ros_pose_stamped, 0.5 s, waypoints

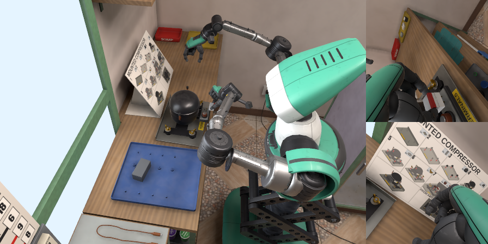R 485 -477 1039, -1 0 -100, 100 0 -1, 30, tips 15 16 125, 15 78 125, 6 44 74, -10 40 66, -21 39 59. L 363 -261 941, 47 -4 -88, 8 100 0, 11, tips 15 -28 124, 15 -64 125, 6 -45 63, -10 -43 56, -22 -42 51. Base. Camera 374 719 1848, 9 -68 -73, -99 -14 0
right_pose: {position: {x: 0.4855, y: -0.4772, z: 1.0385}, orientation: {x: -0.707, y: -0.707, z: 0.002, w: 0.004}}
right_gripper: {position: 0.0303}
right_thumb: {thumb_x: 0.0154, thumb_y: 0.0156, thumb_z: 0.1246}
right_index: {index_x: 0.0150, index_y: 0.0783, index_z: 0.1252}
right_middle: {middle_x: 0.0059, middle_y: 0.0436, middle_z: 0.0740}
right_ring: {ring_x: -0.0096, ring_y: 0.0403, ring_z: 0.0656}
right_little: {little_x: -0.0214, little_y: 0.0392, little_z: 0.0594}
left_pose: {position: {x: 0.3626, y: -0.2606, z: 0.9412}, orientation: {x: 0.042, y: 0.969, z: -0.008, w: 0.245}}
left_gripper: {position: 0.0115}
left_thumb: {thumb_x: 0.0149, thumb_y: -0.0282, thumb_z: 0.1238}
left_index: {index_x: 0.0150, index_y: -0.0645, index_z: 0.1248}
left_middle: {middle_x: 0.0062, middle_y: -0.0448, middle_z: 0.0626}
left_ring: {ring_x: -0.0101, ring_y: -0.0433, ring_z: 0.0558}
left_little: {little_x: -0.0218, little_y: -0.0417, little_z: 0.0509}
base: {forward: 0.0000, left: 0.0000, turn_left: 0.000}

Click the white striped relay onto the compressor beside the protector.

right_pose: {position: {x: 0.4858, y: -0.4768, z: 1.0388}, orientation: {x: -0.707, y: -0.708, z: 0.002, w: 0.004}}
right_gripper: {position: 0.0306}
right_thumb: {thumb_x: 0.0149, thumb_y: 0.0152, thumb_z: 0.1249}
right_index: {index_x: 0.0146, index_y: 0.0785, index_z: 0.1254}
right_middle: {middle_x: 0.0059, middle_y: 0.0436, middle_z: 0.0741}
right_ring: {ring_x: -0.0096, ring_y: 0.0404, ring_z: 0.0656}
right_little: {little_x: -0.0209, little_y: 0.0390, little_z: 0.0591}
left_pose: {position: {x: 0.3862, y: -0.2838, z: 0.9301}, orientation: {x: 0.015, y: 0.968, z: -0.003, w: 0.249}}
left_gripper: {position: 0.0000}
left_thumb: {thumb_x: 0.0184, thumb_y: -0.0603, thumb_z: 0.1103}
left_index: {index_x: 0.0212, index_y: -0.0329, index_z: 0.1104}
left_middle: {middle_x: 0.0062, middle_y: -0.0444, middle_z: 0.0633}
left_ring: {ring_x: -0.0104, ring_y: -0.0428, ring_z: 0.0560}
left_little: {little_x: -0.0211, little_y: -0.0408, little_z: 0.0517}
base: {forward: -0.0001, left: 0.0001, turn_left: 0.000}
